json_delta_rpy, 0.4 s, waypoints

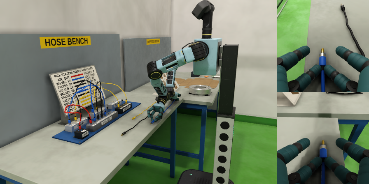R 335 -272 30, 2 -87 -50, -100 -2 0, 40, tips 19 -28 131, 19 28 131, -19 10 132, -19 -9 132. L 336 260 30, 7 86 -50, 100 -8 -1, 40, tips 19 28 131, 19 -28 131, -19 -10 132, -19 9 131. Base. Camera -158 1545 574, 41 -88 -25, -91 -42 -2

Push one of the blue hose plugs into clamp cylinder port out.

{"right": {"position": {"x": -1.4, "y": -7.2, "z": 20.8}, "rotation": {"roll": 24.4, "pitch": 0.5, "yaw": -0.7}, "thumb": {"thumb_x": 0.0, "thumb_y": -0.1, "thumb_z": 0.0}, "index": {"index_x": 0.0, "index_y": -0.5, "index_z": 0.0}, "middle": {"middle_x": 0.0, "middle_y": -16.9, "middle_z": -7.2}, "ring": {"ring_x": 0.0, "ring_y": 16.7, "ring_z": -7.9}}, "left": {"position": {"x": -0.4, "y": 7.8, "z": 20.7}, "rotation": {"roll": -24.9, "pitch": 1.4, "yaw": 1.6}, "thumb": {"thumb_x": 0.0, "thumb_y": 0.2, "thumb_z": 0.0}, "index": {"index_x": 0.0, "index_y": -0.2, "index_z": 0.0}, "middle": {"middle_x": 0.0, "middle_y": 12.4, "middle_z": -6.9}, "ring": {"ring_x": 0.0, "ring_y": -12.6, "ring_z": -4.7}}, "base": {"forward": -0.1, "left": -0.2, "turn_left": 0.0}}
